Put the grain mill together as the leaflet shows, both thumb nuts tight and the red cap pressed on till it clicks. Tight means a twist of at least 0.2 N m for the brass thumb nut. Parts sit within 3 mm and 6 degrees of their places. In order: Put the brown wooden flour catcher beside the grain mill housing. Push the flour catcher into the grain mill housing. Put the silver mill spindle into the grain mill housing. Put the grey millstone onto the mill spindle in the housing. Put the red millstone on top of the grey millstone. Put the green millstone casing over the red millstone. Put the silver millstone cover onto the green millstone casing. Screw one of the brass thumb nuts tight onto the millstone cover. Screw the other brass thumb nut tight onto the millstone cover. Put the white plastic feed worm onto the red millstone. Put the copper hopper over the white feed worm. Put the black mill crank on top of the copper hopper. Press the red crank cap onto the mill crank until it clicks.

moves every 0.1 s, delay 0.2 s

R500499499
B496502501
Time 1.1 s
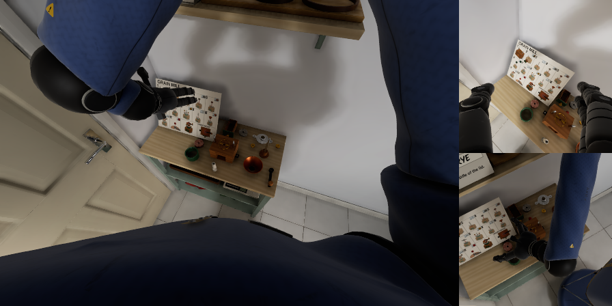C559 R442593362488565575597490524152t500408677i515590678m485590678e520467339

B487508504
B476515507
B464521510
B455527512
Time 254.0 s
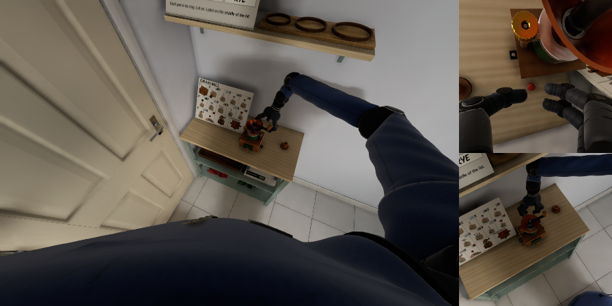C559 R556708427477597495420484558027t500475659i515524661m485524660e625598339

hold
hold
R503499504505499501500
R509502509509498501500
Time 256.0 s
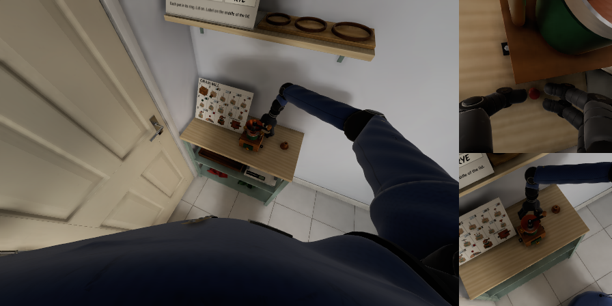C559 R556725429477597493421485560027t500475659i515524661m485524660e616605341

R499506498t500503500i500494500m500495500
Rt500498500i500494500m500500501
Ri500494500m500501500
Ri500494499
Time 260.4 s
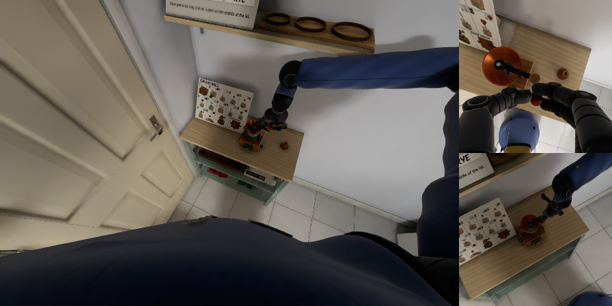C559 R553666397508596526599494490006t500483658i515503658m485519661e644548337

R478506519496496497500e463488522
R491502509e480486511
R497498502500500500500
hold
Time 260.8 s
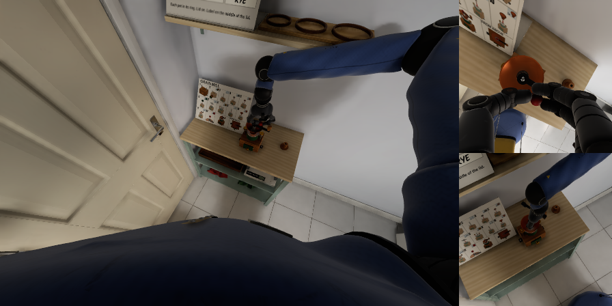C559 R543671407514597519599485503006t500483658i515503658m485519661e623546351

R499497499t500504498i500502501m500493498
R497499501t500503498i500503501m500494498
R492499506501500500500
R487499512
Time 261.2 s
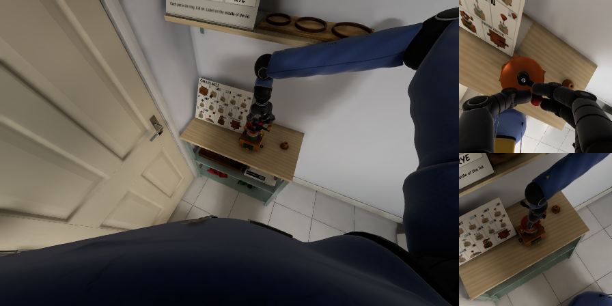C559 R542670408514597519599486503006t500482658i515504658m485519661e620542353

R485501514
R486504513501500501500
R491507508
R496509502
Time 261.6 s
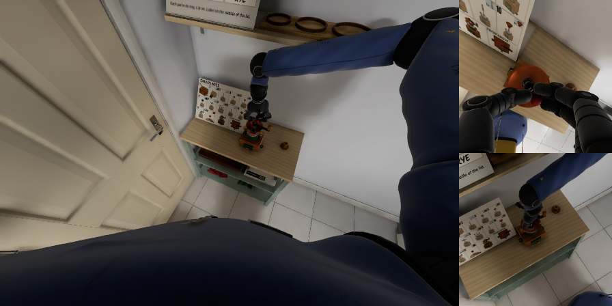C559 R538671413513597519599486503008t500482658i515506659m485519661e616543355

R499510499
R499509499
hold
hold
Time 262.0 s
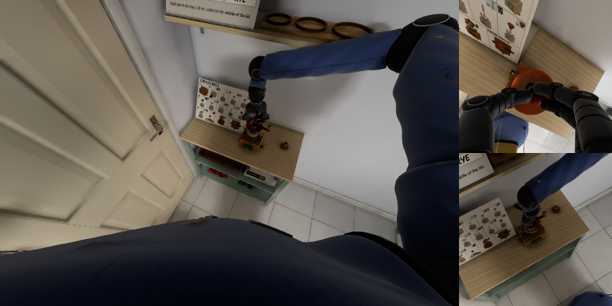C559 R536675414513597520599486503008t500482658i515506659m485519661e614546356

hold
R499499499
Rt500504498i500499500
R498501500t500506497i500498499m500492497
R496503500t500508496i500496498m500490496
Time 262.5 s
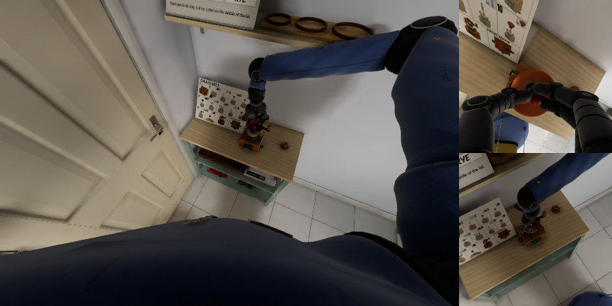C559 R536676414513597520599487503008t500482658i515506659m485519661e614547356

R496505500
R497504500t500508496
R499506500t500509496i500497499m500488495
R499507500t500510495i500497498m500486494
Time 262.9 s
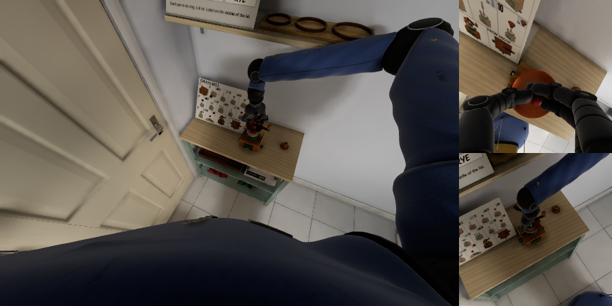C559 R536677415512597520599487503005t500483658i515503658m485519661e613548357

Rt500512494i500496497m500484493
Rt500513493i500496498
Rt500514492i500496498m500482493
Rt500514492i500496497
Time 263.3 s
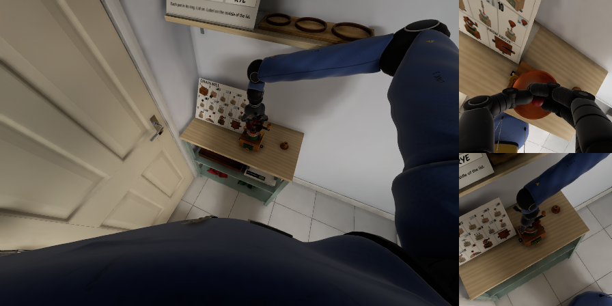C559 R535678415513597520599487503003t500484657i515500656m485520660e612549357

R500505499
Ri500497498
hold
hold
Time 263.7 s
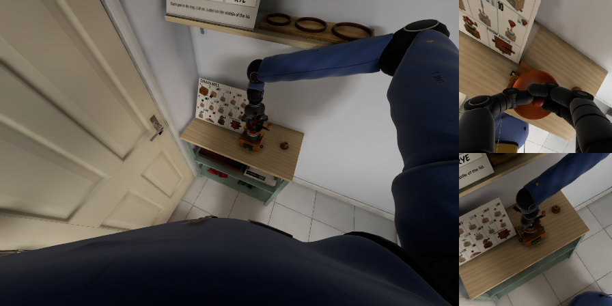C559 R535678415513597520599486503002t500485657i515498655m485521660e612549357

R500502499501499500500
R500500499501498500500
R500498499500498500500
R500496499500498500500
R499496499m500480492
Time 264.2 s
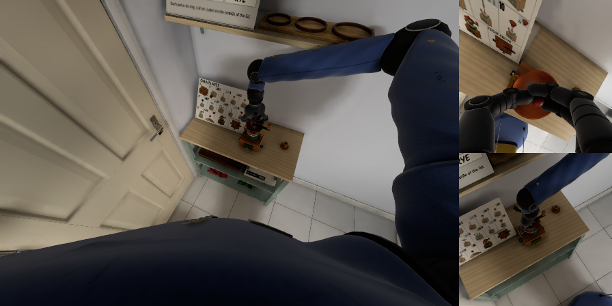C559 R535678415512597520599486505001t500485657i515498655m485520660e613548357

R499496499t500511494i500499499m500482493
Rt500509495i500501500m500484493
Rt500508496m500485494
Rt500506497i500503502m500488495
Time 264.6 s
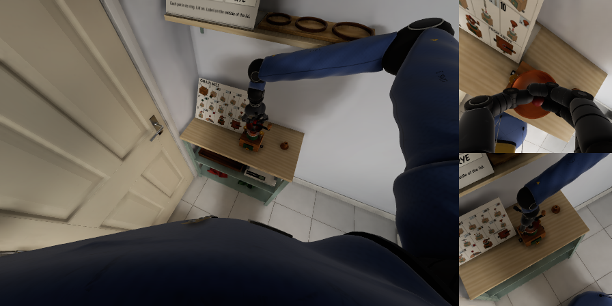C559 R535677415512597520599487506002t500485658i515498655m485520661e613548356

Rt500506496
R499497499i500502501
R499496499
Rt500509495i500499499m500487494
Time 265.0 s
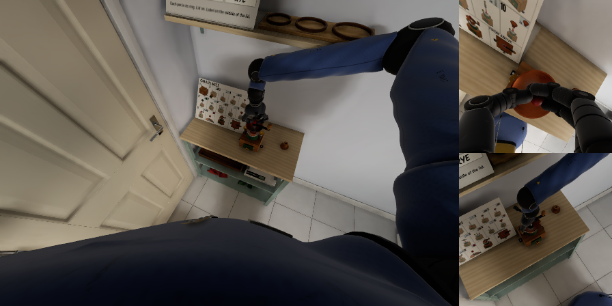C559 R536677415512597520599487506004t500484659i515501657m485520661e613548356

Rt500510493i500498498m500485493
Rt500510494i500498499m500486493
Rt500507496i500501501m500488495
hold
R498500498
R498503498
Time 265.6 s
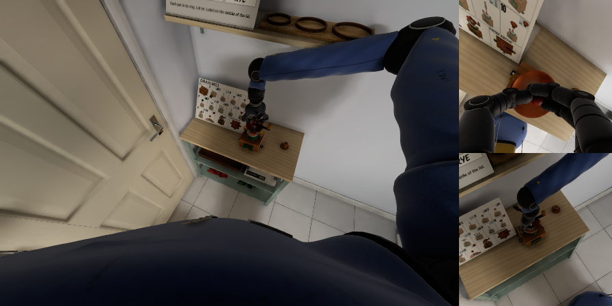C559 R536676415512597520599487506003t500484659i515500656m485520661e614547356

R498503498
Rt500508495m500487494
Rt500509494i500499499m500486493
Rt500511493i500497498m500484492
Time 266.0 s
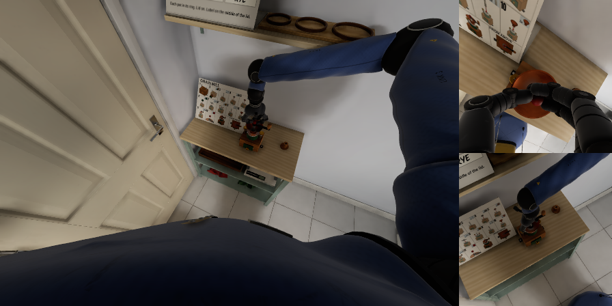C559 R535677414512597520599487506004t500484658i515501657m485520661e613548356

Rt500509494m500487494
Rt500504498i500499500m500495498
Rt500499500i500502501m500501500
Rt500498500i500504501m500502500
Rt500496500i500505501m500502500
Rt500495501i500506501m500503500
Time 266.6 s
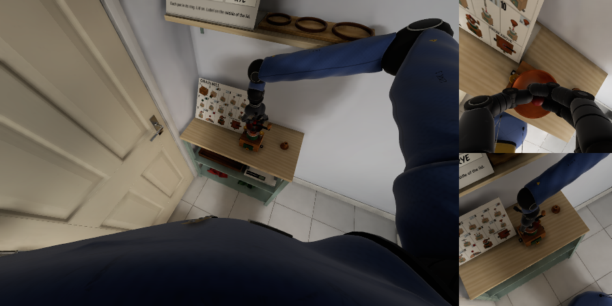C559 R535677414512597520599487506004t500484658i515500656m485521662e613548356

Rt500488501i500519502m500510499
Rt500487501i500529502m500514498
Rt500491501i500525502m500510498
Rt500497500i500512501m500501499
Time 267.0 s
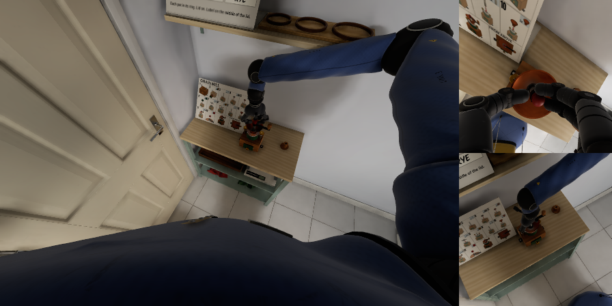C559 R535678414512597520599487506023t500475659i515512658m485528661e613548356

Ri500502501m500495500
Ri500498501m500494500
hold
hold
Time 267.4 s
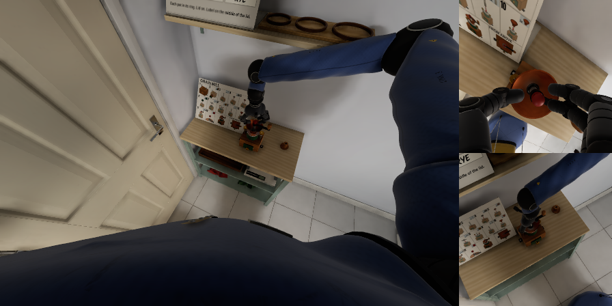C559 R535678414512597520599487506039t500469659i515530659m485531660e613548356

R498488499
R497479496501500499500
R494475488504500498500
R489479476507500497500e495483502
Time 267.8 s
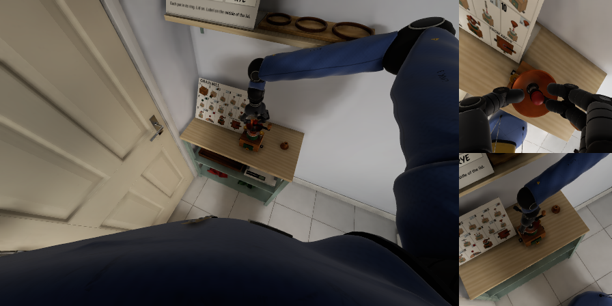C559 R535675414512597521599486506036t500469659i515528660m485529660e613547356

R482482462511500495500e478468508
R476485451515500493500e461468514
R474487446516500492500e450480517
R475488448516500492500e438488519
